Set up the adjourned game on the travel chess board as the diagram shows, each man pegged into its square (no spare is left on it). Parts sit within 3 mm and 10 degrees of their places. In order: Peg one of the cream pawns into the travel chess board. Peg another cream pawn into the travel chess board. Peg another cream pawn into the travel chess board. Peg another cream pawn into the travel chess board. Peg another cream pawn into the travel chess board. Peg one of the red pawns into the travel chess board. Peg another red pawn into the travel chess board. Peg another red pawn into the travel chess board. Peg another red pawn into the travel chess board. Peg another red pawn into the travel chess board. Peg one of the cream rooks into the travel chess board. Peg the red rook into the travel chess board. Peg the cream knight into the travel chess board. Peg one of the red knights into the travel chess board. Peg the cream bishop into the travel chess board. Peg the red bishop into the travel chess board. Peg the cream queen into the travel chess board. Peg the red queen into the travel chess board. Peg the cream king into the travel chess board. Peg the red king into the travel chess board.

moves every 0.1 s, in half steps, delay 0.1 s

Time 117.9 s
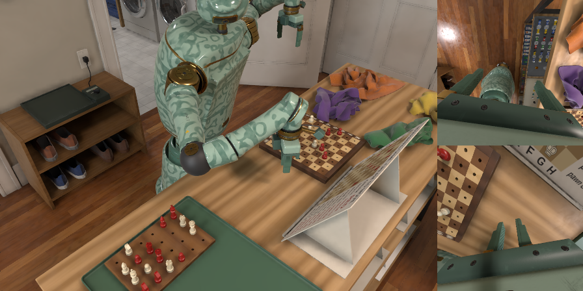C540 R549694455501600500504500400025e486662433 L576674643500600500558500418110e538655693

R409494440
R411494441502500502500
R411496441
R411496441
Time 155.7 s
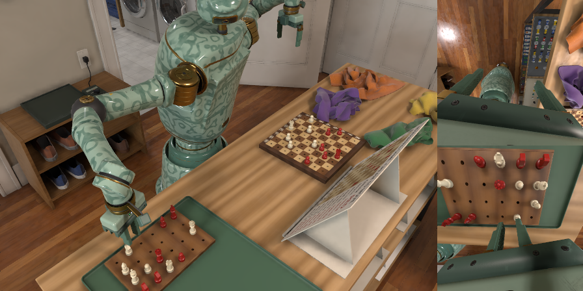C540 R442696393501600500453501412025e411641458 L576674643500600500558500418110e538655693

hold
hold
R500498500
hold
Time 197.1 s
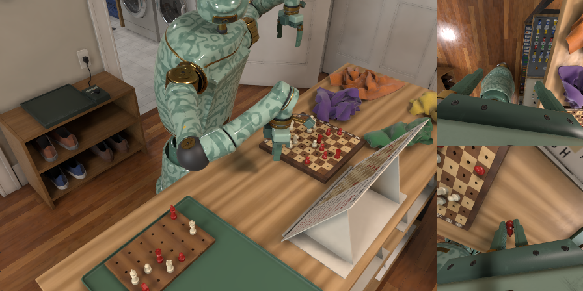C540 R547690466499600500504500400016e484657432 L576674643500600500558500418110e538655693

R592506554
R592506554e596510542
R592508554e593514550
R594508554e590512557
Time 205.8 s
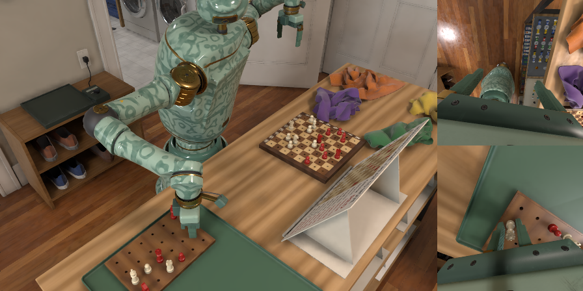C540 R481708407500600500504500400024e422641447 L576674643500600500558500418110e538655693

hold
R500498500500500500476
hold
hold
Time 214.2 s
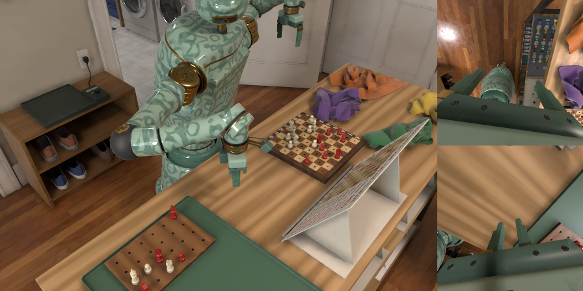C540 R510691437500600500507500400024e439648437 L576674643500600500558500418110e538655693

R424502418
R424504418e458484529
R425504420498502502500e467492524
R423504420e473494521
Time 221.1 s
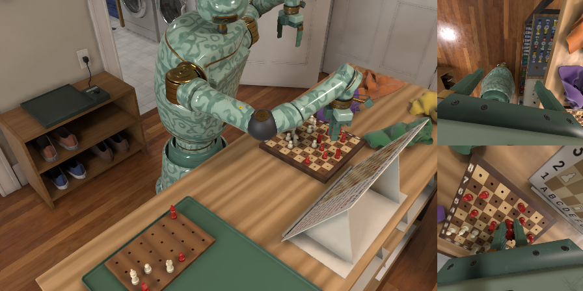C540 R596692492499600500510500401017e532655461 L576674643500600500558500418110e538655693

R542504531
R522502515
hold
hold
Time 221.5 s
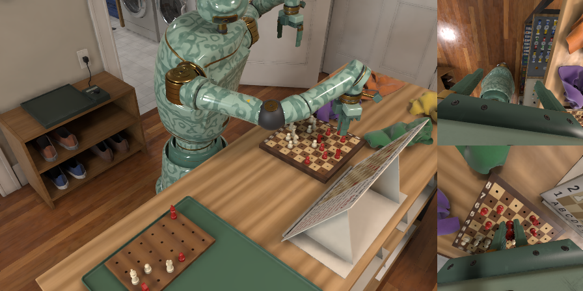C540 R604693499500600499510499401017e539655473 L576674643500600500558500418110e538655693

hold
hold
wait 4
R500518502
R500538504
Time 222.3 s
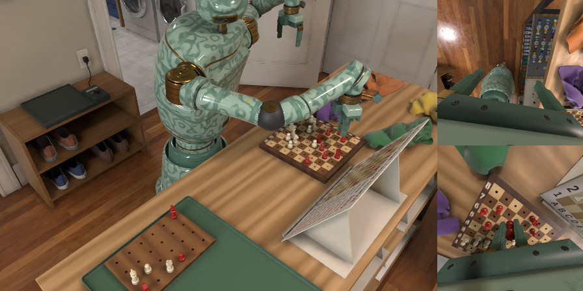C540 R604693498500600500510500401017e539655472 L576674643500600500558500418110e538655693

R500546504
R498542502
R498532502
R498524500
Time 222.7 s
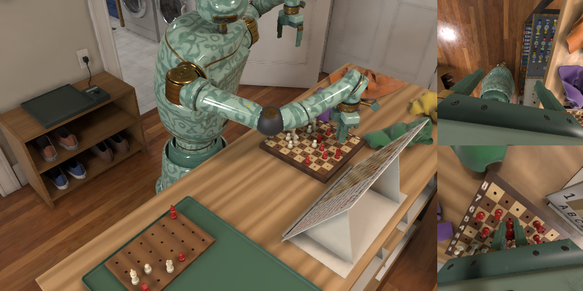C540 R604703499500600500510500401017e538662473 L576674643500600500558500418110e538655693

R500518500
R500518500
R500514500
hold
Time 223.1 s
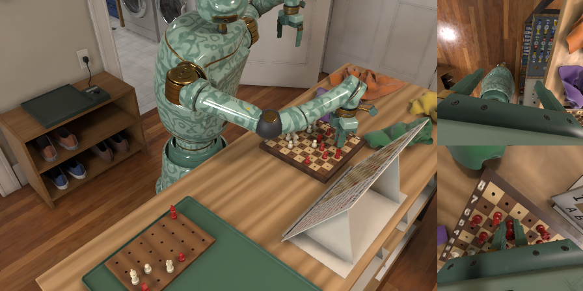C540 R604707499500600500510500401017e538664473 L576674643500600500558500418110e538655693

hold
R498502500500500500510
R498502500500500500508
hold
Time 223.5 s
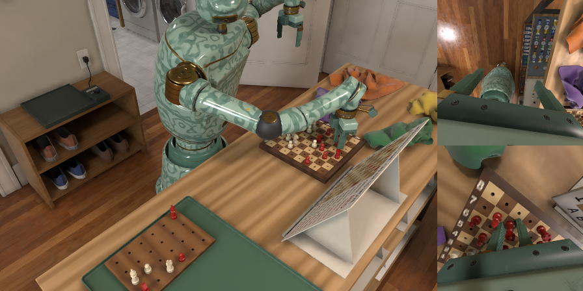C540 R604707499500600500510500401027e538664473 L576674643500600500558500418110e538655693

hold
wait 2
R500482500
R500464498
R500446500
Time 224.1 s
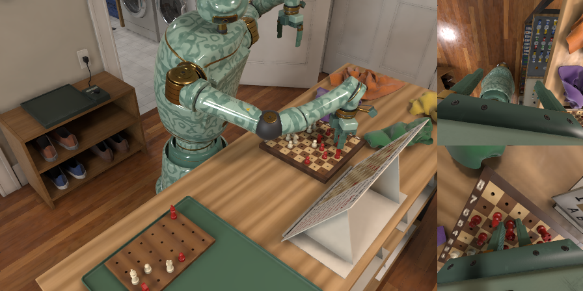C540 R604706499500600500510500401024e538663473 L576674643500600500558500418110e538655693

R494440497
R474452481
R452472462e466494445
R430484445
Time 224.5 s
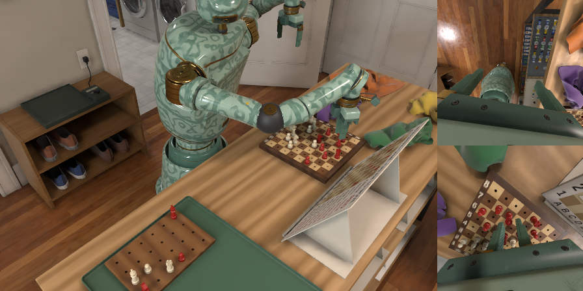C540 R601694496500600499511499401024e535656466 L576674643500600500558500418110e538655693

R417490435
R412492431502502502500
R410494430
R410494432e415502435
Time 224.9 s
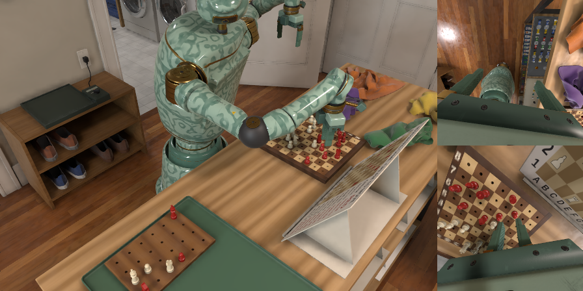C540 R586692484501600500510500401024e524656452 L576674643500600500558500418110e538655693

R410494432e412504443
R412496431500502502500e408500448
R412496431e407496456
R412496431e404498464
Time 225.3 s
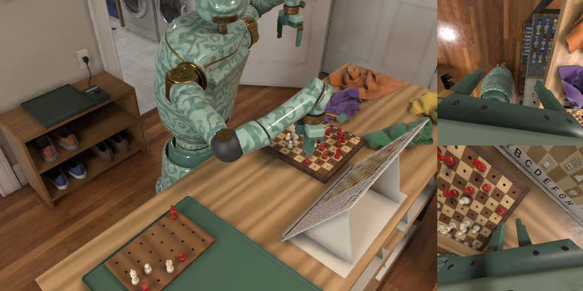C540 R567691469501600500509500400024e504657439 L576674643500600500558500418110e538655693

R412496431e403498472
R412496431502502502500e400496478
R412496431e399496485
R412498431
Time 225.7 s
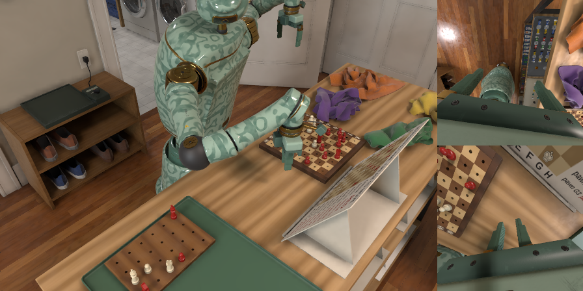C540 R549690454501600500508500400024e483656432 L576674643500600500558500418110e538655693

R412498431500502502500
R410498430
R412498431
R414500433
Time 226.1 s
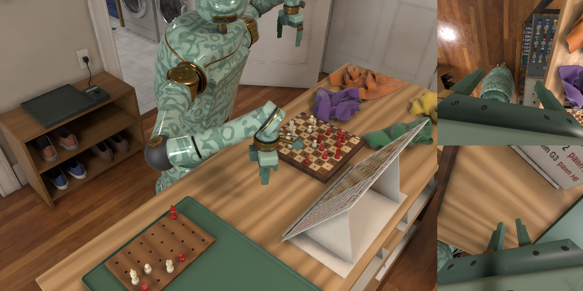C540 R530690438500600500507500400024e461654431 L576674643500600500558500418110e538655693

R414500433
R412500431500502500500
R412498431
R414500433500502502500
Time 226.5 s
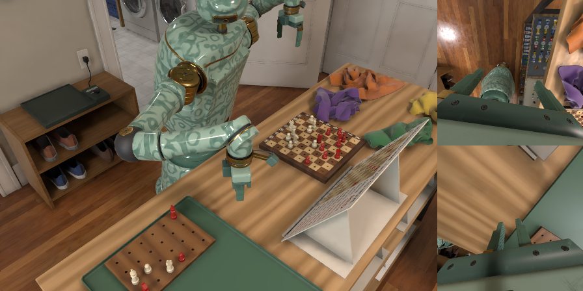C540 R512690423500600500507500400024e442649436 L576674643500600500558500418110e538655693

R414502431
R414502431
R412500431498502500500e461488525
R414502433e469496520
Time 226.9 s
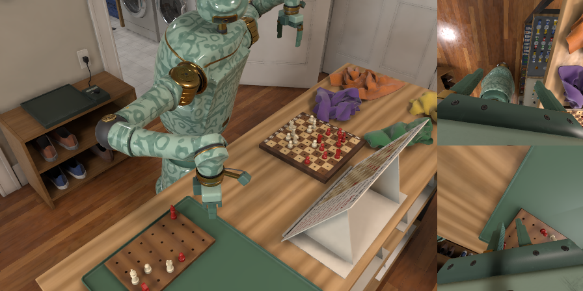C540 R491690406500600501506501400024e428644443 L576674643500600500558500418110e538655693

R414502433
R414504431
R414504431500502500500
R414504431
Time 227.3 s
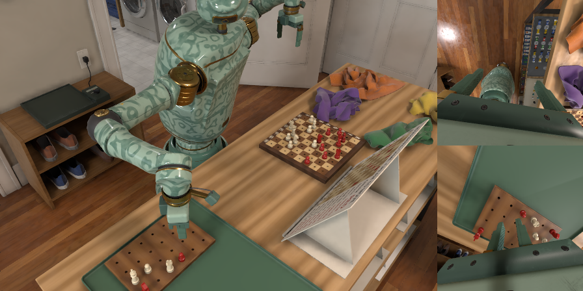C540 R475691393500600500505500400024e425643445 L576674643500600500558500418110e538655693

R416504431498502502500
R421504436
R429504441
R443502453
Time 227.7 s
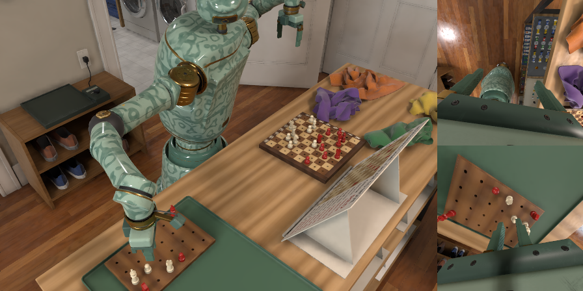C540 R456692378500600501504501400024e427644444 L576674643500600500558500418110e538655693

R460502465
R480500481
hold
hold
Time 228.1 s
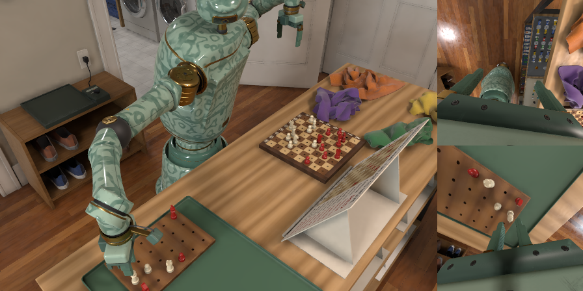C540 R447693371500600501504501400024e431646441 L576674643500600500558500418110e538655693

hold
hold
R500500500
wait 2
R500524500
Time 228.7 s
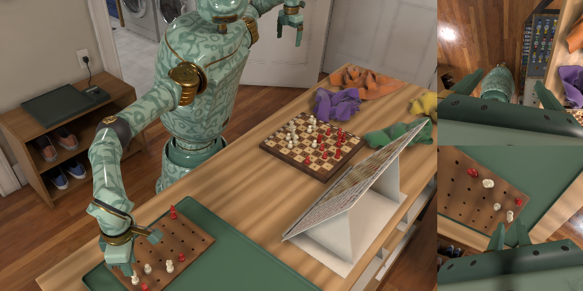C540 R447693371500600500504500400024e431646441 L576674643500600500558500418110e538655693

R502548500
R500558500
R500554500
R500540500
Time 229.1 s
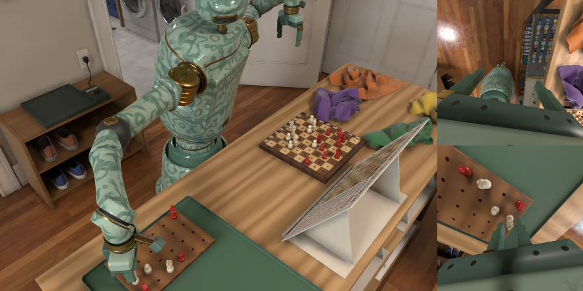C540 R447701371500600500504500400024e431646441 L576674643500600500558500418110e538655693

R500526502
R500514502
hold
R500500500
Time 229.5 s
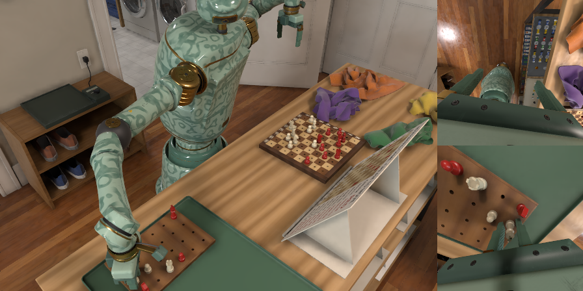C540 R448708371500600500504500400024e431647441 L576674643500600500558500418110e538655693

R500500500500500500476
hold
hold
hold
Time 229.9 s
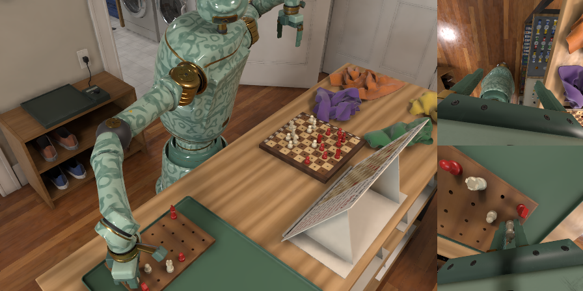C540 R448708371500600500504500400017e431647441 L576674643500600500558500418110e538655693

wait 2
R498486500
R498472500
R500456500
R504448502e498502502
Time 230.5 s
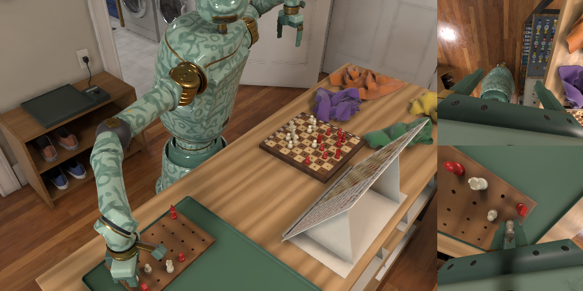C540 R447704371500600500504500400017e431646441 L576674643500600500558500418110e538655693

R524456517
R550470532
R572478549
R583484559
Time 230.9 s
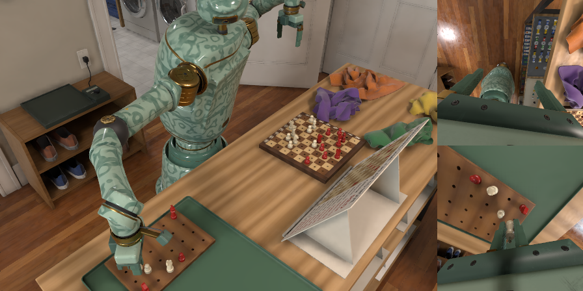C540 R453696374500600499504499400017e429646442 L576674643500600500558500418110e539655693

R589488565
R588492569
R588494571e500502500
R586494573502500498500e507506495
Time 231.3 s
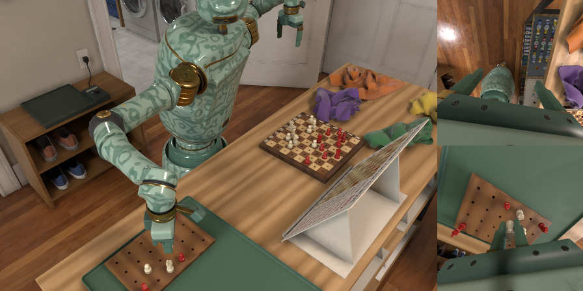C540 R471693387499600499504499400017e426643444 L576674643500600500558500418110e539655693

R583494575
R581496577
R579496578
R577496580
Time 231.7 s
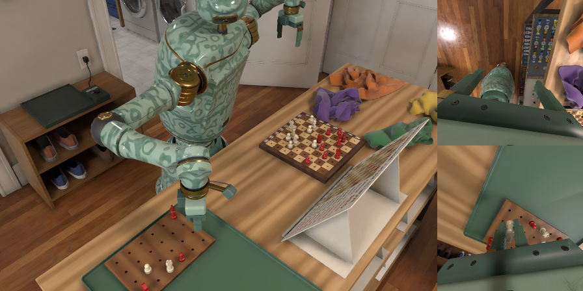C540 R489692403499600499504499400017e428644443 L576674643500600500558500418110e538655693

R574498584
R574498586
R572498587
R568498587
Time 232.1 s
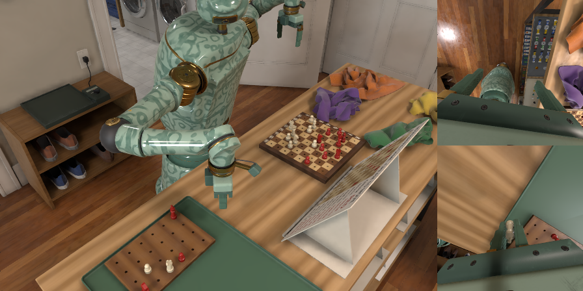C540 R505691421500600499504499400017e435647439 L576674643500600500558500418110e538655693

R566500589
R563500590e569524476
R561500592e575518479
R559498594
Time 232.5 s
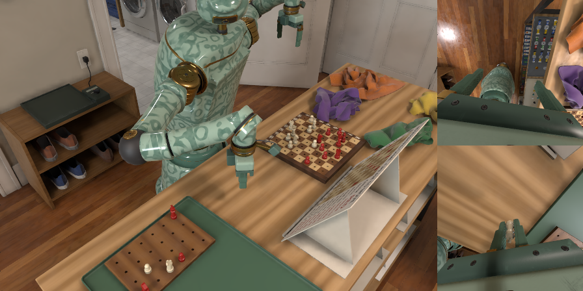C540 R519691440500600499504499400017e449653433 L576674643500600500558500418110e538655693

R555500593
R553502595
R550502597
R548502597
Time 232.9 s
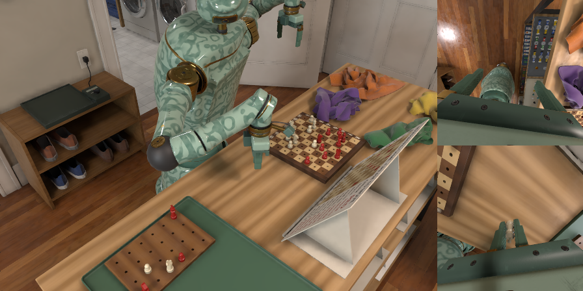C540 R531692460500600500504500400017e468655431 L576674643500600500558500418110e538655693

R546502598
R544504600
R542504600e607502529
R540504600e604502537
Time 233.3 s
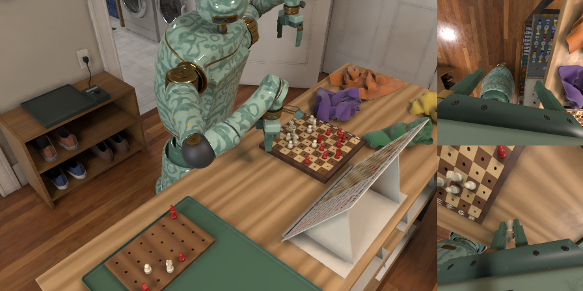C540 R542693484500600499504499400017e496655435 L576674643500600500558500418110e539655693

R536504597e598500542
R531504589e585498545
R524506569e564500538
R516504548e543500529
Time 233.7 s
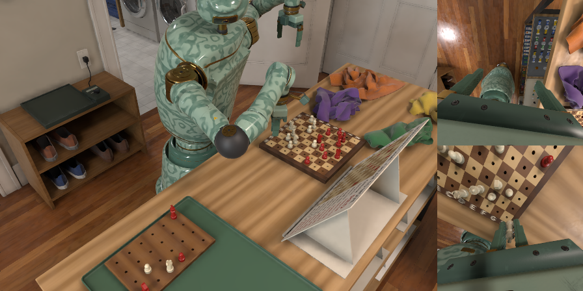C540 R548693502499600499504500400017e512654443 L576674643500600500558500418110e539655693

R509500525e522502517
R503498508
R500500502500500500500
hold
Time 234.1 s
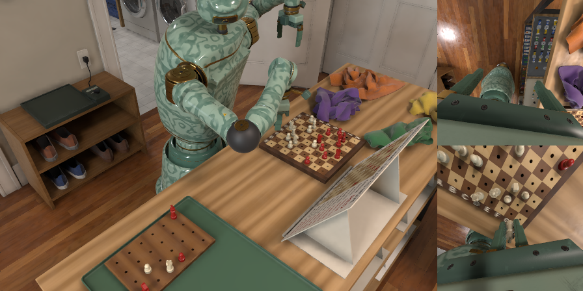C540 R551694509500600500504500400017e517654447 L576674643500600500558500418110e538655693

hold
hold
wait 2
R500504496
R501514492
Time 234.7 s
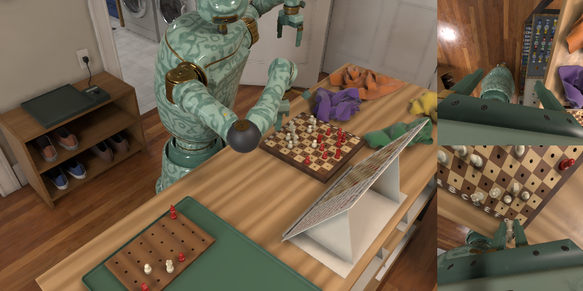C540 R551694509500600500504500400017e517655447 L576674643500600500558500418110e538655693

R499536494
R498552500
R500544502
R500526502500500498500
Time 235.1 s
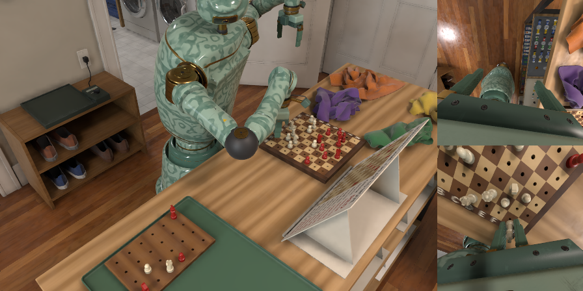C540 R551703508499600500504500400017e516660447 L576674643500600500558500418110e538655693

R498520500e494526501
R498518500
R498512500
hold
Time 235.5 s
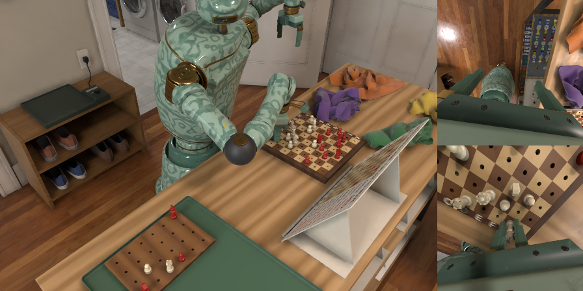C540 R551707508500600500504500400017e515666447 L576674643500600500558500418110e538655693

hold
R500500500500500500510
R500500500500500500508
hold
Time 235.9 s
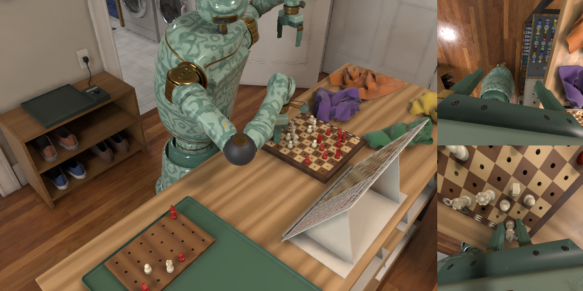C540 R551707508500600500504500400025e515666447 L576674643500600500558500418110e538655693

hold
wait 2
R498484500
R500462500
R500438500
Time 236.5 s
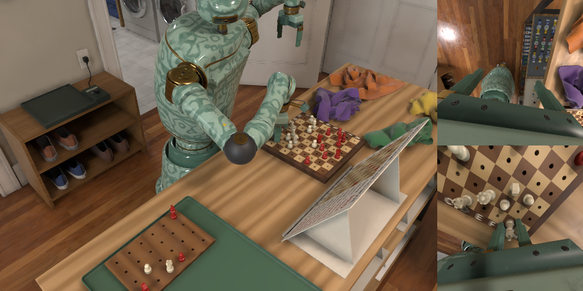C540 R551705508500600500504500400025e515665447 L576674643500600500558500418110e538655693

R499426496e504438497
R491442473e482456486
R483466443500500502500e454480468
R472484418e427496457
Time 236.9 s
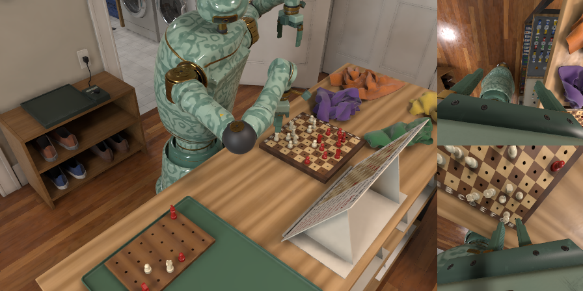C540 R550692504500600500504500400025e515654445 L576674643500600500558500418110e538655693

R465490405e409502454
R460492402e400504459
R455492404e399504467
R450494403
